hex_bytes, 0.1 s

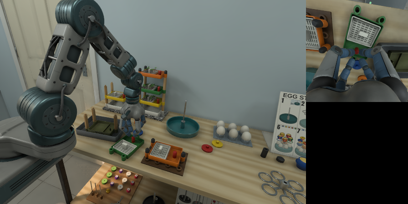R -76 464 650, 1 100 1, -53 0 85, 24, tips 0 -21 157, 21 0 158, 0 21 158, -22 0 157. Base. Camera 529, 2 42 91, 100 -4 0

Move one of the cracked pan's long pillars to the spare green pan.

81886D75C800800800D2B800800800800800800800800800800800800800800800
